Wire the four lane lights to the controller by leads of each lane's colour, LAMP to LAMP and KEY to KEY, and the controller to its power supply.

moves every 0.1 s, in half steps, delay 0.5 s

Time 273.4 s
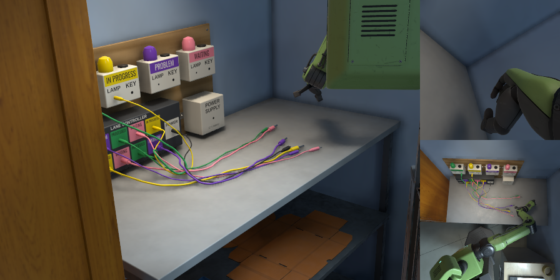C521 R580627682533579551477454586013t517527607i517567608m506543574r490540566e603535613

R503500500 B500500542
R503500500 B500500529
B500500516
R504500502
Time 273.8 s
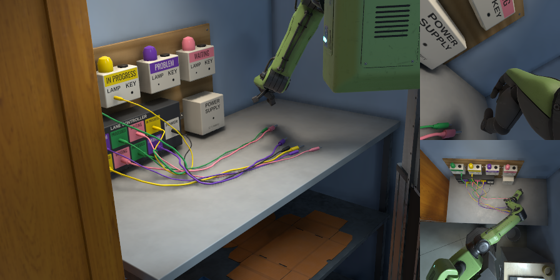C521 R538626676521579557459454579013t517527607i517567608m506543574r490540566e575535614

hold
hold
hold
hold
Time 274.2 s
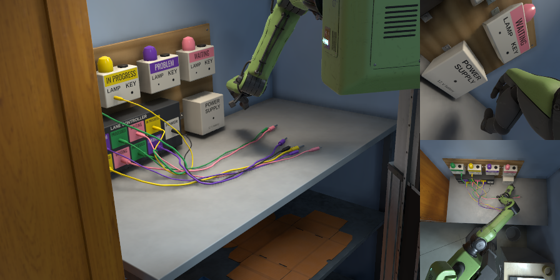C521 R518627670515579559450454574013t517527607i517567608m506543574r490540566e558535611

R516514507494496490500
R533530514488490479500
R542540519482486473500
R544542521480484473500
R546544521477482472500
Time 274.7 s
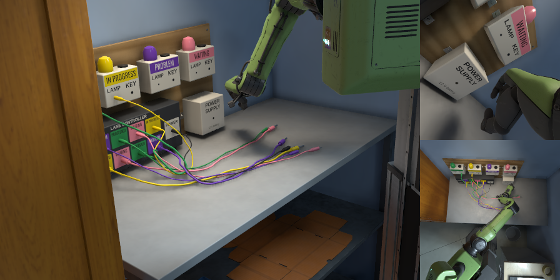C521 R517627670514579559450454573013t517527607i517567608m506543574r490540566e557535611

R546540521477478475500
R542536519478478480500
R538532518482478484500
R534530513484478487500
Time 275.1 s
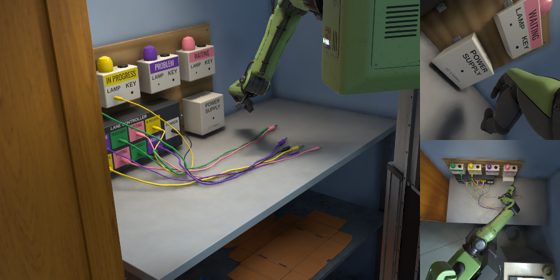C521 R523632672521581554440467573013t517527607i517567608m506543574r490540566e559536611

R530526511487480490500
R523522509491482495500
R517518504493486498500
R508510501
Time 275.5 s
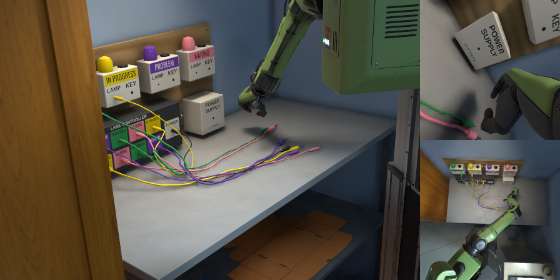C521 R533641676529585544426491566013t517527607i517567608m506543574r490540566e567540610

hold
R500498500500500500500
hold
R500498500500502500500t501504500i501495500
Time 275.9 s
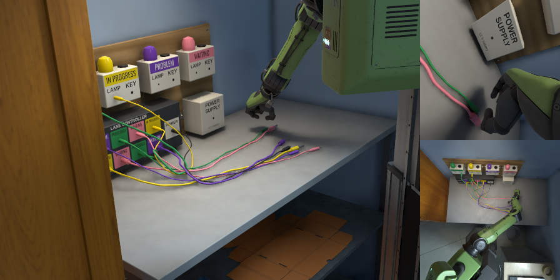C521 R539647679529587540416503555013t517527607i517567608m506543574r490540566e573547608

R499496498501512504500t501505500
R496490498502522512500i501495500
R493484498503530516500i500495500
R493480498504536520500t500502500
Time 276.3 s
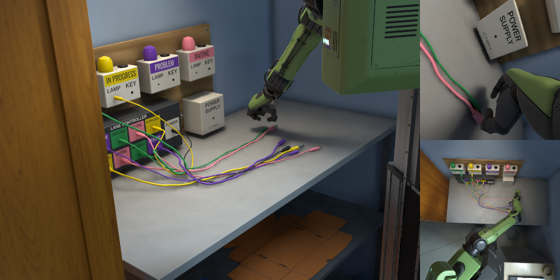C521 R540648679528587539415504552013t517527607i517567608m506543574r490540566e574549608

R492480496506540526500
R492478496510542531500t500503500
R491476495511544535500t500500499i500498499
R491474495513544541500t500505497i501494497m500500498r500500498
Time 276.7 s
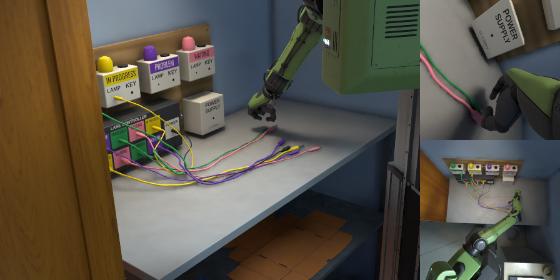C521 R540647679528588538418502557007t517530607i518563608m506543574r490540566e573548608

R492476494513544544500t500500499i500498499m500501500r500499500
R496480495512540545500t501504498i501496498m500501498r500500498
R503496495505538546500t500499501i499503501m500500501r500500501
R512512493495536546500m500500501
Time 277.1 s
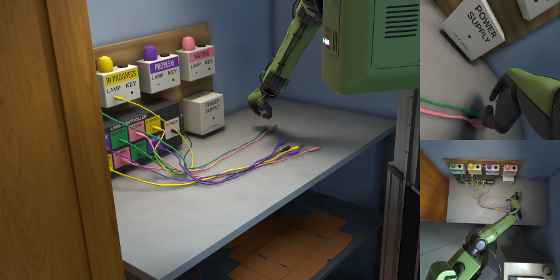C521 R538644678523591534437487576003t518533607i518559608m506543574r490540566e570543610

R519526492486532546500
R523534494479528544500
R522538492478526539500
R519534492481522534500
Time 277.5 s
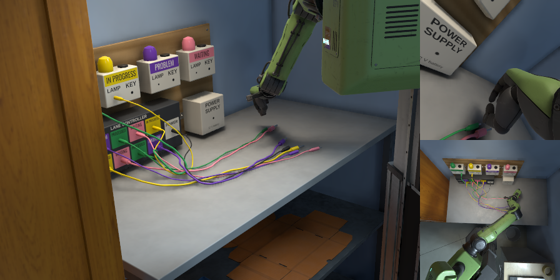C521 R536638677504592538475464590000t518535605i519556607m506544573r490540565e568540610

R516528491483518527500
R512520493488514520500
R507512496493508511500
hold
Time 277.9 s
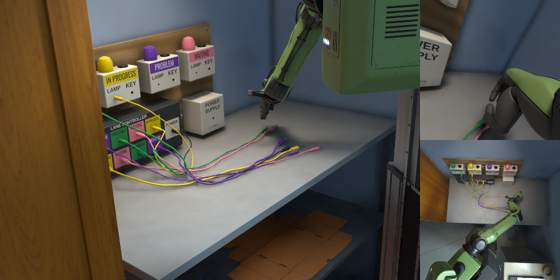C521 R538643676482593532510470595001t518535606i518558607m506544574r490540566e574545609

hold
hold
R502512499494504508500
R502524499490508516500
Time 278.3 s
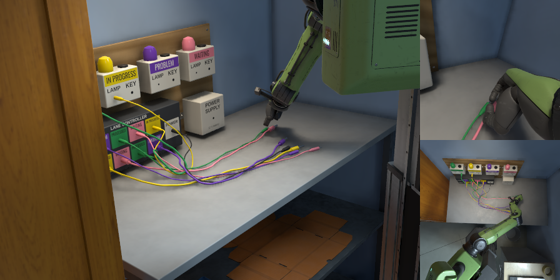C521 R541649674467591524528485595001t518535606i518558607m506544574r490540566e579550607

R502530499492508515500
R499526498493504511500
R499520498497502505500
R500516500
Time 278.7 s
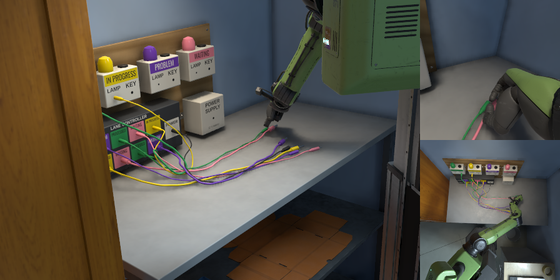C521 R541650674465591523529487595001t518535606i518558607m506544574r490540566e579551606

R500514500i500501501
R497516500
R491516505i499503503
R483510511501500502500t500500501i499503503
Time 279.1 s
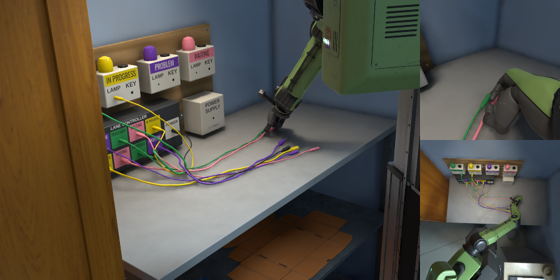C521 R541655673457588519535497594001t518535606i518558607m506544574r490540566e581558603

R479508512501498502500i499503503
R478510514500498503500
R476510512500500503500
R478510511501500502500t500499501i498505504
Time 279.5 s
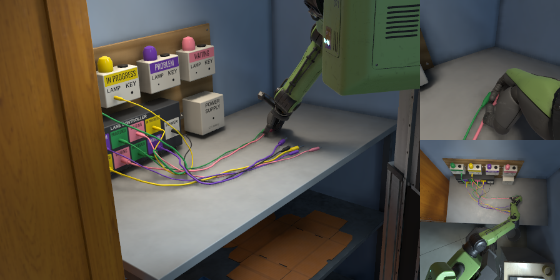C521 R541657673457588520535496594000t518535606i519557606m506544574r490540566e580561602

R476512512501498502500i498505505
R475512511i498506505
R479512510501500502500
R486506512
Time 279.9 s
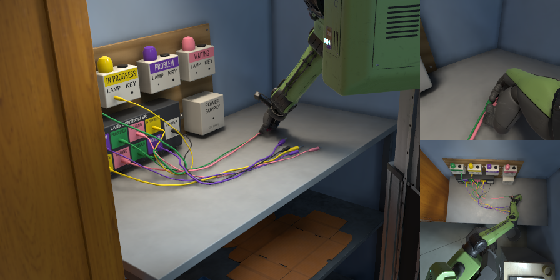C521 R537657676456587521534494594000t517535606i519557606m506544574r490540566e578565601

R494488508501500502500i500500499
R498472504500498503500i501497498m500500501
R501462502501496502500i501497497
R502458499t500501499
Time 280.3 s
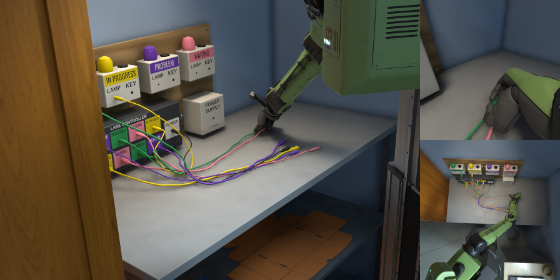C521 R532657678455586522534493594001t518536606i518561610m506544574r490540566e575568599

R499460498502496499500
R494464500502496496500i500499500
R496478498
hold
